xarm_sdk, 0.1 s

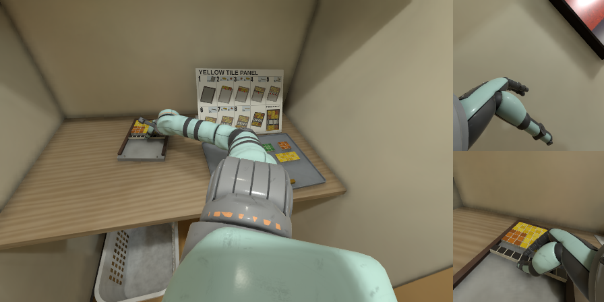R 477 -654 876, 58 20 -79, 30 -95 -2, 5, tips 13 27 104, 13 51 105, 5 38 54. L 347 285 990, 79 -60 17, -55 -80 -25, 81, tips 13 10 103, 18 -89 104, 3 -89 105. Base. Head -78 41. Camera 59 -84 1402, 9 -74 -67, -97 -21 10
right.set_servo_cartesian([477.1, -653.7, 875.6, -178.5, -37.5, 16.4])
right.set_gripper_position(51)
right.move_thumb(13.2, 26.6, 104.2)
right.move_index(13.1, 50.5, 105.2)
right.move_middle(5.4, 37.7, 53.7)
left.set_servo_cartesian([347.5, 285.0, 990.1, -56.0, -72.3, -159.9])
left.set_gripper_position(850)
left.move_thumb(12.7, 10.3, 103.3)
left.move_index(17.8, -89.0, 104.3)
left.move_middle(3.4, -89.5, 105.3)
base.move(0.0, 0.0, 0.0)
head.move(-77.9, 41.0)

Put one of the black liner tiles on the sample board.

right.set_servo_cartesian([476.7, -654.0, 872.8, -178.6, -40.0, 16.5])
right.set_gripper_position(0)
right.move_thumb(14.7, 36.2, 101.7)
right.move_index(14.6, 42.1, 102.7)
right.move_middle(5.4, 37.6, 53.8)
left.set_servo_cartesian([348.0, 285.0, 989.9, -55.7, -72.3, -160.2])
